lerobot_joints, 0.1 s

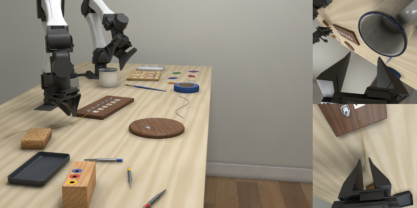R joints -61 11 112 56 88 45, 230 -528 39, 4 -1 -100, 96 -27 4, 22. L joints 48 -29 144 13 76 30, 215 37 109, 33 -73 -60, 52 67 -52, 75. Camera 753 -1812 432, -18 95 -26, 98 19 1
{"right_j1.pos": -60.6, "right_j2.pos": 10.5, "right_j3.pos": 112.1, "right_j4.pos": 56.0, "right_j5.pos": 88.3, "right_j6.pos": 44.9, "right_grip.pos": 29, "left_j1.pos": 47.5, "left_j2.pos": -28.6, "left_j3.pos": 144.4, "left_j4.pos": 12.8, "left_j5.pos": 75.7, "left_j6.pos": 29.9, "left_grip.pos": 100}

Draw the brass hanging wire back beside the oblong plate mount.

{"right_j1.pos": -57.8, "right_j2.pos": 9.0, "right_j3.pos": 112.1, "right_j4.pos": 56.7, "right_j5.pos": 87.0, "right_j6.pos": 35.0, "right_grip.pos": 33, "left_j1.pos": 47.5, "left_j2.pos": -28.6, "left_j3.pos": 144.4, "left_j4.pos": 12.8, "left_j5.pos": 75.7, "left_j6.pos": 29.9, "left_grip.pos": 100}
